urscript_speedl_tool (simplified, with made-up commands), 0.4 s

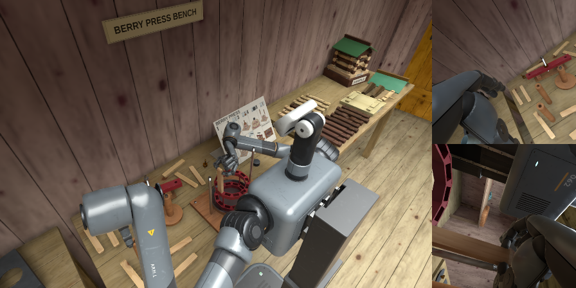R 3 787 727, -70 30 -66, 63 -19 -75, 10, tips 17 27 108, 25 63 109, 6 45 64, -14 43 57. L -250 561 343, 0 100 0, 66 0 -75, 96, tips 17 13 122, 29 -106 123, 6 -107 125, -18 -107 121. Base. Camera 1057, -1 66 75, 100 1 0

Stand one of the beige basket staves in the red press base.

right: speedl(in_tool([0.091, -0.007, 0.028, -0.02, 0.01, -0.06]), a=5)
right: rq_move(255)
right: set_thumb([0.000, 0.000, 0.000])
right: set_index([0.000, 0.000, 0.000])
right: set_middle([0.000, 0.000, 0.000])
right: set_ring([0.000, 0.000, 0.000])
left: speedl(in_tool([0.000, 0.000, 0.000, 0.00, 0.00, 0.00]), a=5)
left: rq_move(0)
left: set_thumb([0.000, 0.000, 0.000])
left: set_index([0.000, 0.000, 0.000])
left: set_middle([0.000, 0.000, 0.000])
left: set_ring([0.000, 0.000, 0.000])
set_base([0.000, 0.000, 0.000])
